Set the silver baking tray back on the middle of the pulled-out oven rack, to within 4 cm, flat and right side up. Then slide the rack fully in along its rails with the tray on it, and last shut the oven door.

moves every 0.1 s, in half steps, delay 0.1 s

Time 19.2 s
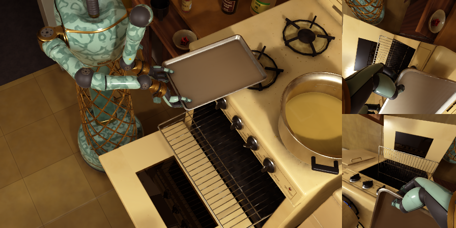C559 R535845470600501495499600500000t513533604i517543605m502543604e438812473 L519845504600498508498400500000t512462601i516452604m500452604e489772511

R428496436500518502500 L456494440500520498500e493512485
R419494426500522500500 L452494433500522498500e492516483
R415494425500524500500 L449492430500524500500m502514492e498520482
R417496427500524502500 L449492430500524500500e501524479
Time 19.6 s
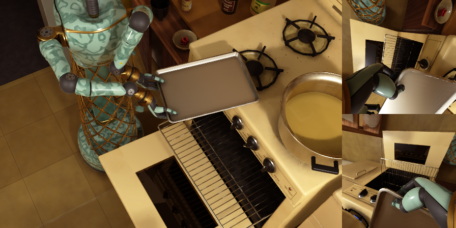C559 R518845453598502479498600500000t513533604i517543605m502543604e424809465 L509843489600499493499400499000t512462601i516452604m503452604e488775508

R418496429500524502500t504533480 L449492432500524500500e499526478
R418494431500524502500 L451494431500526500500m500513493e497530476
R418494430500524502500 L451494431500526498500e495532477
R421494432500522502500 L451494431500524498500e493536477
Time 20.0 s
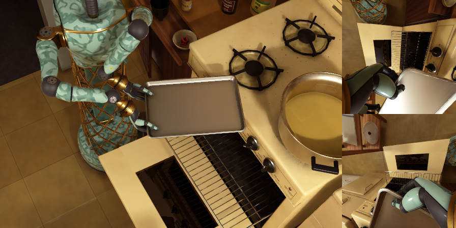C559 R501844436592504462496600501000t513533604i517543605m502543604e410807461 L498842473597501475501400499000t512462601i516452604m502452604e487781503

R427494441500520502500 L455494438498520500500m503514492e493536479
R440496452500518500500 L464494449498518500500
R458496469500512500500 L475494465498514498500
R476496485498508500500 L487496480498510498500e498516492
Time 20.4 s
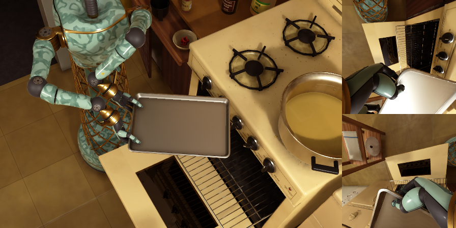C559 R487843423587506450495600503000t513533604i517543605m502543604e401806460 L489841461593502463502400498000t512462601i516452604m500452604e484786501

R491498498 L496498493
hold
hold
hold
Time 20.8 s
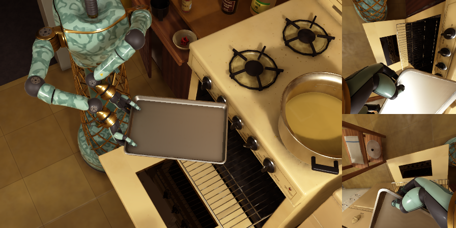C559 R486843422585506448495600502000t513533604i517543605m502543604e400806460 L489841460592503460502400498000t512462601i516452604m500452604e485787500

hold
R499504506t503533480m503486492 L500502502
R500510508e504516499 L500510502t501477487m504515491e502514498
R502518508e504524499 L503518503e502524500
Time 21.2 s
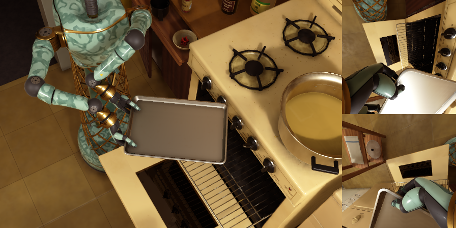C559 R486844422585505448495600502000t513533604i517543605m502543605e400807460 L488842460592502460502400498000t512462601i516452604m501452604e484788500

R502526508e504530501 L503524503e502532500
R502532508e504536499 L503532503m502514492e502538500
R502538508e504542499 L503540503e500542498
R501546506e506546499 L503546503e499546496
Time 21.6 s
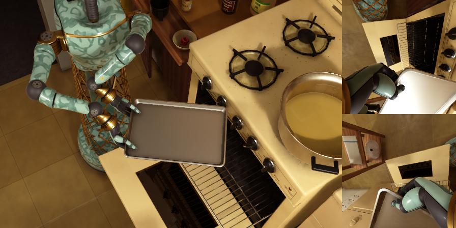C559 R486851422585506448495600502000t513533604i517543605m503543605e400814460 L489850460592503460502400498000t512462601i516452604m501452604e485795500

R501544506e506544499 L500542502e499546496
R502540508e504542499 L500540502i501521489m504515491e500544498
R502538508e504542499 L503538503e500542498
R502536508e504540499 L503534503e502540500
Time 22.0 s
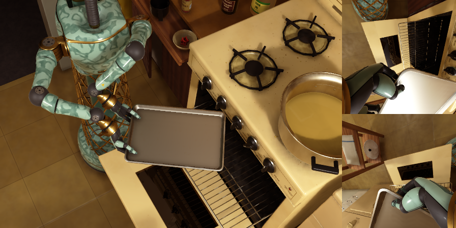C559 R486861422586506449495600502000t513533604i517543605m503543605e400823460 L488859460592503460502400498000t512462601i516452604m502452604e484804499

R502536508e504540499 L503534503m502514492e502540500
R502534508e504540499 L503536503e500540500
R501538506e504542499 L503538503e500542498
R501534506e504538499 L502534502e502540498
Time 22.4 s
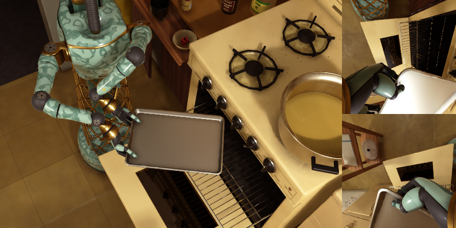C559 R486869422586506448495600502000t513533604i517543605m503543605e400831460 L489868460592503460502400498000t512462601i516452604m500452603e484812500

R502534508e504536499 L502534502m504515491e500538498
R502532508e504536499 L500532502e500538500
R502534508e504538499 L501532504e502540500
R502534508e504540499 L503534503m502514493e502540500
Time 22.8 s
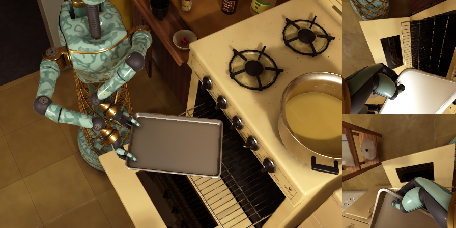C559 R486877422586506448495600502000t513533604i517543605m503543605e400839460 L488875460592502460502400499000t512462601i516452604m503452604e484820499

R501536506e504540499 L502536502e500540498
R501534506e504538499 L502534502e500538498
R499532506e504536499 L503532503e502536500
R500534508e504536499 L503532503e502538500
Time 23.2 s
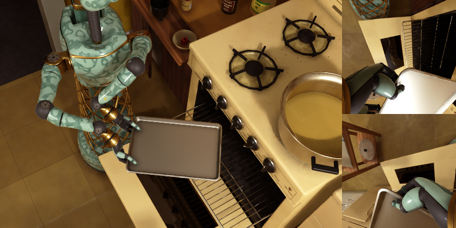C559 R486884422586506449495600502000t513533604i517543605m503543605e400847460 L488883460592503460502400498000t512462601i516452604m502452604e484827499

R502536508e504538499 L502534502e500540500
R501536506e506542499 L502536502e500542498
R501532506e504538499 L502534502e502540500
R501536506e504540499 L502536502e502542498
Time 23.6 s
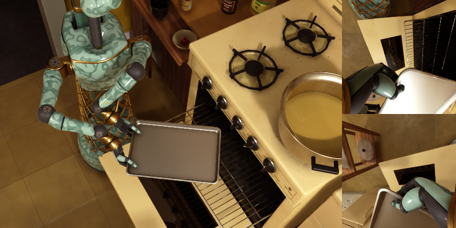C559 R486892422585506448495600502000t513533604i517543605m503543605e400855460 L488891460592503460502400498000t512462601i516452604m502452604e484836499

R502534508e504540499 L503534503e500540500
R502536508e504542499 L503536503e500542500
R501540506e504544499 L502540502e500544498
R501538506t502533480i498474484m502486491e504540499 L502538502e500542498
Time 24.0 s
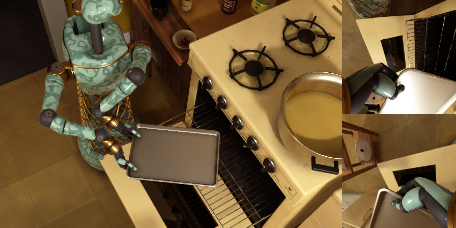C559 R486901422585506448495600502000t513533604i517543605m503543605e400863460 L488899460592503460502400498000t512462601i516452604m502452604e484844500

R501536506e504538499 L502536502e500540500
R502536508e504540499 L503536503e502542500
R502538508e504542499 L503538503e502544498
R501536506e504542499 L502536502e500542498
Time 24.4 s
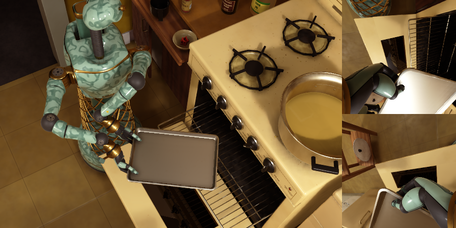C559 R486909422586506448495600502000t513533604i517543605m503543605e400871460 L489908460592503460502400498000t512462601i516452604m502452604e484852499

R501534506e504540499 L502534502e500540500
R501538506e504542499 L502536502e500542500
R501540506e504544499 L502540502e500544498
R501536506e504540499 L502536502e500542498
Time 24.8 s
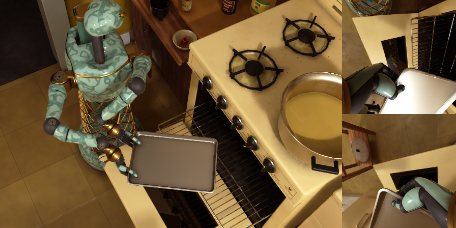C559 R486918422586506448495600502000t513533604i517543605m503543605e400880460 L489916460592503460502400498000t512462601i516452604m502452604e484861500

R501530506e502536500 L500530502e502538500
R502524508e502532502 L502522502e502532502
R501514506e502522500 L502514502e502522502
R501506506e502512500 L502506502e500514500
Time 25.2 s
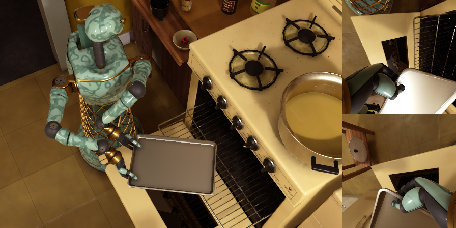C559 R486923422586506448495600502000t513533604i517543605m503543605e400886460 L488921460592503460502400498000t512462601i516452604m502452604e485867500

hold
hold
R505506511500498500500 L504506507
R510514516 L507514513500498498500
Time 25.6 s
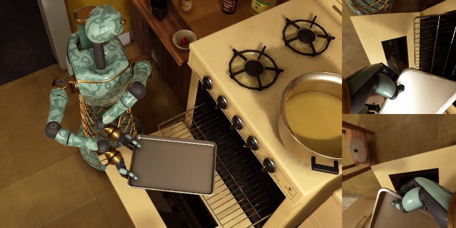C559 R486924422586506449495600502000t513533604i517543605m503543605e400887460 L489922460592502460502400498000t512462601i516452604m502452604e485867500

R518526523500496500500 L515528519498494498500
R526540531500494500500 L521540528498494498500
R534556541498492500500 L525554537498492498500e525536484
R540566550498490498500 L531566544498490498500t502478487m502515491e530548481
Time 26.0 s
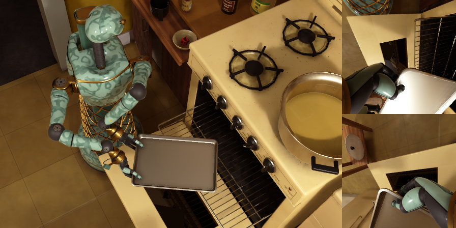C559 R491932428587506452494600502000t513533604i517543605m503543605e405892460 L492930466593502464502400499000t512462601i516452604m502452604e487871498

R545572553500490498500 L532572550498490498500
R545572555500490500500 L532574552498490498500m501514492
R544572556498488500500 L532576552498488498500m499511494
R544574556498488500500 L532574552500488500500t501477487m497510495e526558490
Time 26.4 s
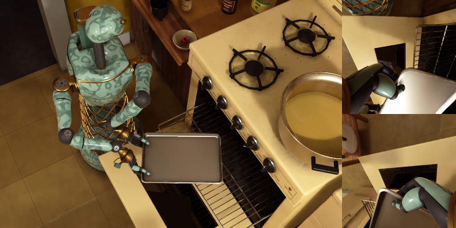C559 R501948439591506458494600501000t512533604i517543605m503543605e413903462 L499947476596502471502400501000t513463601i517453604m507452604e490880495

R541572552498490500500 L532570548500490500500e533568492
R538566549498492500500 L531566544498490498500m499511494e526558496
R530554540500494502500 L525554535498492500500m500513493
R524542532500494502500 L518542525
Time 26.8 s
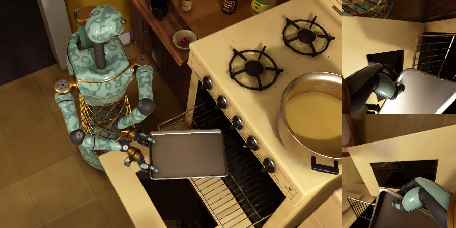C559 R509962448593506463493600500000t512533604i517543605m503543605e422913468 L506961486597503477503400501000t512462601i516452604m504452604e495892494

R518534523498496502500 L516532517500496502500
R515530519499498504500 L515528513498498502500t503477487m504515491
R514530517499498504500 L515528511498500502500
R514528515501498504500 L514526509498498502500
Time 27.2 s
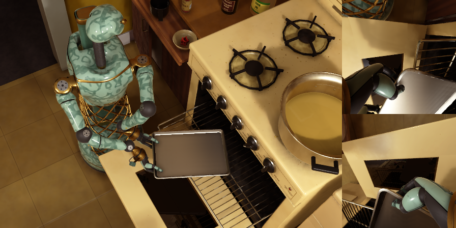C559 R513969451593509465490600499000t512533604i517543605m503543605e428917472 L509968489597506478506400501000t511463601i516453604m501452603e496897495

R509524512 L512522508498498502500
R507518511498500502500 L508516506
L505506503
R499502506 L500500500498500498500
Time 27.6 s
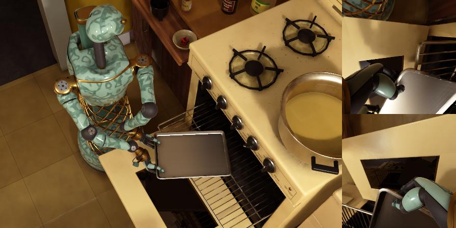C559 R515973452593511465488599499000t512533604i517543605m503543605e431918476 L511972490597508478508400501000t512463601i516453604m501452603e497899495

hold
L500498500
Rt501526487i498480489m501490494 L500498500500500498500
R499496506t500509497i499493497m500496498
R497494507t500499500i500501500m500501500
